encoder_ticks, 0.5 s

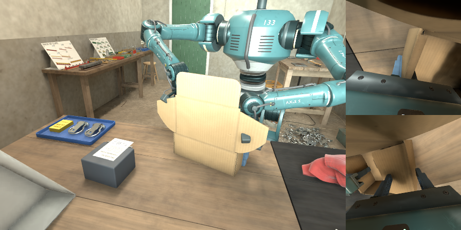R joints 94 34 -116 98 98 -51 59, 461 -94 89, 2 28 -96, 0 -96 -28, 64. L joints 64 29 -87 89 66 -80 61, 464 115 17, 2 1 -100, -1 -100 -1, 9. Torso joints 410. Base. Camera 1072 240 442, -76 -51 -40, -56 83 1
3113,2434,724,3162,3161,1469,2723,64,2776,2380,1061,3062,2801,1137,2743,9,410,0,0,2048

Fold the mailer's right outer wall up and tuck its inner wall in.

3101,2284,662,3083,3092,1391,2838,59,2776,2376,1061,3055,2806,1134,2741,0,411,0,0,2048
